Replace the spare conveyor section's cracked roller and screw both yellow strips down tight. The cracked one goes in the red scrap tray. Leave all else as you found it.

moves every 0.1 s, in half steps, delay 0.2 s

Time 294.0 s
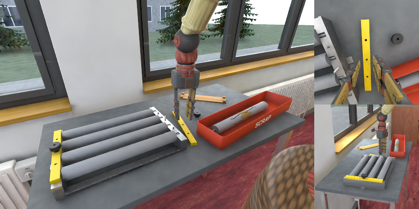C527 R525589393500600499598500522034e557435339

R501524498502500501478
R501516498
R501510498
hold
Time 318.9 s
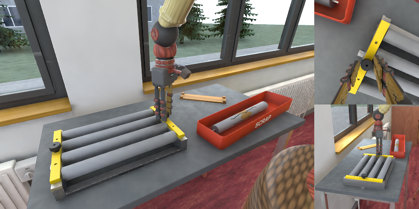C527 R507579387500600500450500413037e552432332

R503498500500380500500
R503498500501380498500
R503496500503382500500
R503496500500382500500
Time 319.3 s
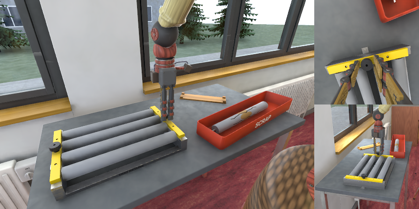C527 R507579387500600500547500412037e552432332

R503496500500380500500
R503498500500380500482
R501498498500382500500
R501496498501390498500
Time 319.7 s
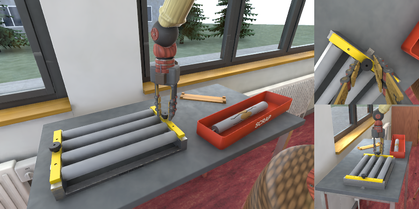C527 R507579387500600500596500471037e552432332

R503496500500430500500
R503496500500474500500
hold
hold
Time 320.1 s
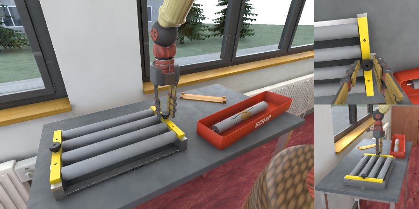C527 R507579387500600500589500545030e552432332

hold
hold
hold
hold
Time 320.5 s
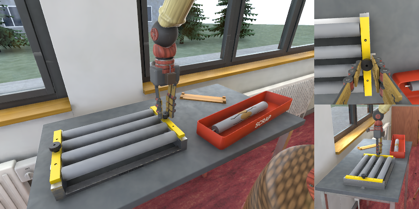C527 R507579387500600500589500545027e552432332

R503496500500500500490
hold
hold
hold
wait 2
